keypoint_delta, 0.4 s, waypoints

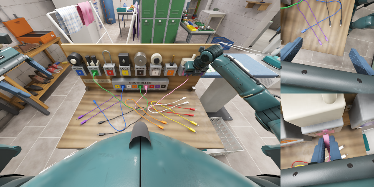R 301 367 490, 0 86 51, 100 -1 0, 12. L -404 249 273, 44 90 1, 0 1 -100, 110. Base. Head 0 49. Camera 576, 0 75 66, 100 0 0

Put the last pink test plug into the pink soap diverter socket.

R500502501511498503487498503 L500501502500499500501500500 B501500500
